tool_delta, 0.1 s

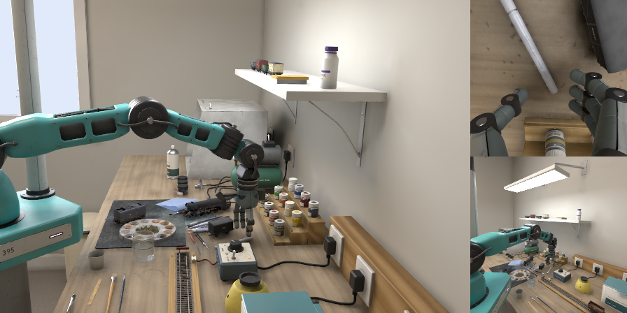R 46 521 1221, 0 100 -1, -24 1 97, 45, tips 0 -31 122, 19 29 123, 0 29 123, -19 29 123. Camera 565, 1 24 97, 100 -3 0

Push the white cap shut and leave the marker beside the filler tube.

R509497499500500528501t500500500i500500500m500501500r500500500
